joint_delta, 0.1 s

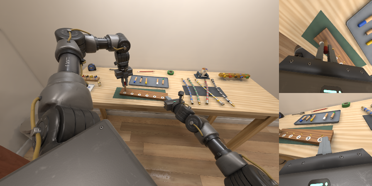R joints 60 -21 -80 49 -10 -14 -122, 593 353 33, 45 83 -33, 88 -47 0, 0. L joints 133 70 -142 89 -80 14 0, 429 612 81, 0 0 -100, 97 -23 0, 13. Torso joints 650. Camera 103 64 535, 49 58 -65, 76 -64 0

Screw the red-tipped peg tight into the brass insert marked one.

R500496499488492502501500 L503497490497507504214495
